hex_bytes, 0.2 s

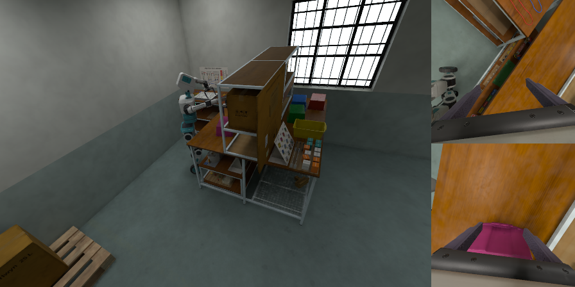R 54 1185 2324, -1 100 -5, 97 0 -24, 115. L -177 1071 2812, 34 94 3, 89 -33 30, 128. Base. Camera 2210, -6 58 81, 99 11 0

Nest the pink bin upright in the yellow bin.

7DC7FC9AD80080080019A800800800800800800000800800800
